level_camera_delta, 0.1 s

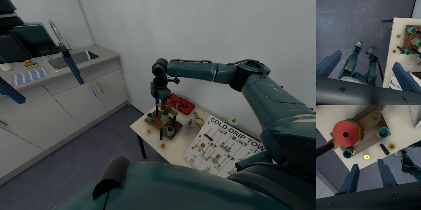R 11 404 410, 0 100 0, 54 0 -84, 40. L -258 150 212, 0 100 0, 79 0 61, 110. Base. Head -18 45. Camera 664, 0 71 71, 100 0 0

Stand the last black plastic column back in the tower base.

R505544468500485501500 L500500500 B500500500 E500500
